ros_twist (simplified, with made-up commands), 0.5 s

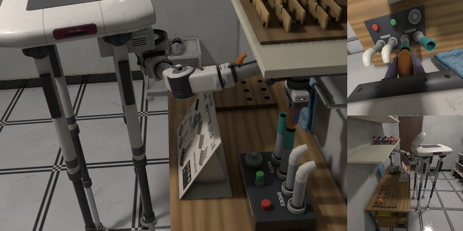R 616 -455 315, -1 0 -100, 19 98 0, 34. Base. Camera 47 -1393 1091, 15 80 -58, 97 -23 -7

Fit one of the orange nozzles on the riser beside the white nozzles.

twist: {linear: {x: 0.000, y: 0.002, z: -0.038}, angular: {x: 0.00, y: 0.00, z: -0.03}}
gripper: {position: 0.024}
cmd_vel: {linear: {x: 0.000, y: 0.000}, angular: {z: 0.000}}
